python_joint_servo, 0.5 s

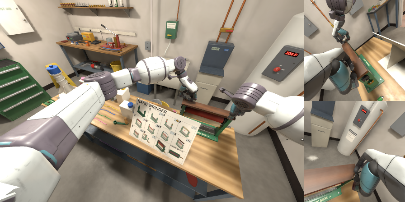R joints 68 68 -63 123 41 -103 103, 588 -402 239, 0 1 -100, 55 -83 -1, 2, tips 17 42 133, 27 73 136, 9 56 79. L joints 89 15 -80 72 108 -72 -62, 703 -143 240, 1 -1 -100, 38 93 -1, 1, tips 25 -44 133, 28 -74 136, 9 -56 78. Torso joints 545. Base. Camera 142 12 728, 71 12 -69, 16 -99 0
right.servo_j([1.184, 1.183, -1.094, 2.146, 0.720, -1.795, 1.804])
right.gripper.move(0.002)
right.move_thumb(0.017, 0.042, 0.133)
right.move_index(0.027, 0.073, 0.136)
right.move_middle(0.009, 0.056, 0.079)
left.servo_j([1.556, 0.266, -1.398, 1.257, 1.882, -1.250, -1.080])
left.gripper.move(0.001)
left.move_thumb(0.025, -0.044, 0.133)
left.move_index(0.028, -0.074, 0.136)
left.move_middle(0.009, -0.056, 0.078)
torso.move(0.545)
base.move(0.000, 0.000, 0.000)

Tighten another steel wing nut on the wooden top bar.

right.servo_j([1.201, 1.236, -1.083, 2.188, 0.736, -1.684, 1.649])
right.gripper.move(0.012)
right.move_thumb(0.021, 0.033, 0.133)
right.move_index(0.026, 0.081, 0.135)
right.move_middle(0.009, 0.055, 0.082)
left.servo_j([1.588, 0.119, -1.409, 1.020, 1.984, -1.607, -1.621])
left.gripper.move(0.000)
left.move_thumb(0.028, -0.064, 0.122)
left.move_index(0.031, -0.055, 0.124)
left.move_middle(0.009, -0.055, 0.079)
